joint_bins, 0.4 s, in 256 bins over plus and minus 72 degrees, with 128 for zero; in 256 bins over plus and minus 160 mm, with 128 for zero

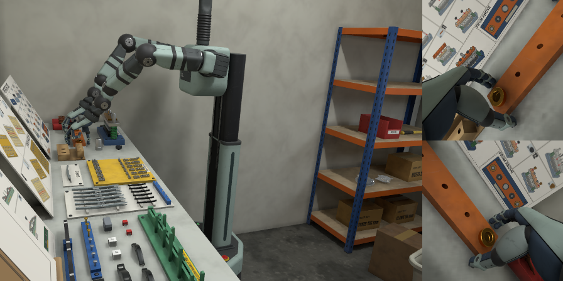R joints 106 1 8 79 4 10 -8, 621 -157 14, 0 0 -100, 99 11 0, 66, tips 13 0 105, 20 79 106, 5 79 105, -8 34 55. L joints 99 0 34 71 27 12 -16, 619 51 15, 1 0 -100, -99 10 -1, 66, tips 13 0 104, 19 -79 105, 5 -79 106, -8 -34 55. Torso joints 802. Base. Camera 734 1629 470, -41 -87 -26, -91 40 8

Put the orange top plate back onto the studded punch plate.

128 128 128 128 128 128 128 192 128 131 128 127 125 128 128 123 128 128 128 128 128 128 128 128 128 128 128 188 128 124 128 128 131 128 128 132 128 128 128 128 128 128 128 128
